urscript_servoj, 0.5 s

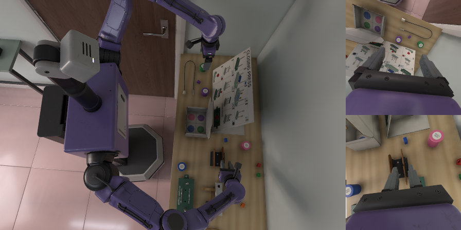R joints 94 42 51 70 -9 -54 103, 596 -211 94, 10 64 -77, 99 -15 0, 28. L joints 152 35 27 99 -19 -86 54, 505 264 345, 0 0 -100, 0 100 0, 94. Torso joints 815. Base. Camera 315 -288 1177, 2 32 -95, 100 -7 0
servoj([1.6388, 0.7393, 0.8903, 1.2299, -0.1560, -0.9413, 1.7965]) # right
rq_move(179) # right
servoj([2.6452, 0.6140, 0.4752, 1.7225, -0.3375, -1.5071, 0.9375]) # left
rq_move(0) # left
set_torso([0.815])
set_base([0.000, 0.000, 0.0000])

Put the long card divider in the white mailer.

servoj([1.5236, 0.6457, 0.9131, 1.1332, -0.1277, -0.8833, 1.7282]) # right
rq_move(188) # right
servoj([2.6464, 0.6141, 0.4751, 1.7239, -0.3376, -1.5069, 0.9383]) # left
set_base([0.000, 0.000, 0.0002])
